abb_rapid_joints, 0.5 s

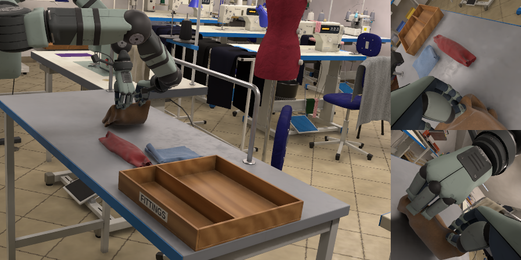R joints 100 23 35 71 -26 -42 -86, 549 -43 910, 1 37 -93, -1 93 37, 0, tips 14 36 103, 18 49 105, 3 48 105, -11 43 102. L joints 124 -13 30 86 4 -32 -66, 465 -42 910, -1 37 -93, 1 93 37, 0, tips 12 -35 103, 17 -47 104, 3 -48 105, -10 -45 102. Torso joints 747. Base. Camera -321 -1483 1354, 59 75 -30, 80 -59 9
T_ROB_R: MoveAbsJ [100.0,22.9,34.8,71.4,-25.7,-41.6,-86.1], vmax, fine, tool0;
T_ROB_R: g_MoveTo 0.1;
T_ROB_R: Set_thumb [13.5,35.8,103.0];
T_ROB_R: Set_index [18.1,48.7,105.1];
T_ROB_R: Set_middle [3.0,48.3,104.8];
T_ROB_R: Set_ring [-10.9,43.5,102.0];
T_ROB_L: MoveAbsJ [123.7,-13.5,29.5,85.9,4.3,-31.8,-66.3], vmax, fine, tool0;
T_ROB_L: g_MoveTo 0.4;
T_ROB_L: Set_thumb [12.5,-34.5,103.1];
T_ROB_L: Set_index [17.0,-46.7,104.3];
T_ROB_L: Set_middle [3.3,-48.4,104.5];
T_ROB_L: Set_ring [-10.2,-44.6,102.5];
Set_torso [747.0];
Set_base [0.0,0.0,0.0];

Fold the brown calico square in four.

T_ROB_R: MoveAbsJ [97.2,24.3,33.0,68.8,-27.2,-43.1,-88.4], vmax, fine, tool0;
T_ROB_R: g_MoveTo 0.0;
T_ROB_R: Set_thumb [14.2,43.9,99.6];
T_ROB_R: Set_index [17.0,40.9,102.1];
T_ROB_R: Set_middle [3.3,46.1,103.6];
T_ROB_R: Set_ring [-10.9,44.1,102.0];
T_ROB_L: MoveAbsJ [118.6,-16.9,29.6,80.7,4.5,-30.8,-65.3], vmax, fine, tool0;
T_ROB_L: g_MoveTo 0.0;
T_ROB_L: Set_thumb [13.8,-44.7,99.0];
T_ROB_L: Set_index [16.8,-41.2,102.4];
T_ROB_L: Set_middle [3.4,-47.0,103.1];
T_ROB_L: Set_ring [-10.1,-44.3,102.3];
Set_base [0.0,-0.3,0.0];
